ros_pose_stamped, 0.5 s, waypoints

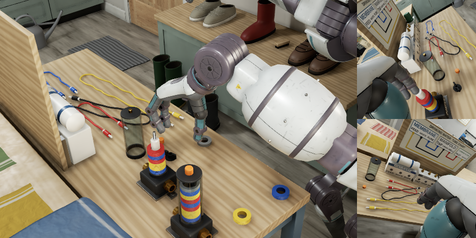R 450 -401 343, 0 0 -100, 99 -16 0, 119, tips 21 -14 152, 30 130 154, 6 130 155. L 772 15 215, 2 0 -100, -51 86 0, 71, tips 21 -12 153, 30 -103 155, 5 -103 155. Camera 1127 786 859, -34 -74 -59, -89 45 -5
right_pose: {position: {x: 0.4501, y: -0.4013, z: 0.3434}, orientation: {x: 0.763, y: 0.647, z: 0.001, w: 0.002}}
right_gripper: {position: 0.1190}
right_thumb: {thumb_x: 0.0213, thumb_y: -0.0136, thumb_z: 0.1519}
right_index: {index_x: 0.0299, index_y: 0.1296, index_z: 0.1536}
right_middle: {middle_x: 0.0057, middle_y: 0.1303, middle_z: 0.1545}
left_pose: {position: {x: 0.7719, y: 0.0145, z: 0.2152}, orientation: {x: -0.262, y: 0.965, z: 0.000, w: 0.009}}
left_gripper: {position: 0.0707}
left_thumb: {thumb_x: 0.0215, thumb_y: -0.0120, thumb_z: 0.1534}
left_index: {index_x: 0.0295, index_y: -0.1030, index_z: 0.1552}
left_middle: {middle_x: 0.0053, middle_y: -0.1031, middle_z: 0.1546}

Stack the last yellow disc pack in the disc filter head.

right_pose: {position: {x: 0.4504, y: -0.4013, z: 0.3436}, orientation: {x: 0.763, y: 0.647, z: 0.000, w: 0.002}}
right_thumb: {thumb_x: 0.0212, thumb_y: -0.0135, thumb_z: 0.1519}
right_index: {index_x: 0.0300, index_y: 0.1295, index_z: 0.1536}
left_pose: {position: {x: 0.6947, y: 0.1385, z: 0.1285}, orientation: {x: -0.261, y: 0.965, z: 0.002, w: 0.005}}
left_gripper: {position: 0.0711}
left_thumb: {thumb_x: 0.0216, thumb_y: -0.0114, thumb_z: 0.1534}
left_index: {index_x: 0.0295, index_y: -0.1039, index_z: 0.1542}
left_middle: {middle_x: 0.0054, middle_y: -0.1034, middle_z: 0.1547}
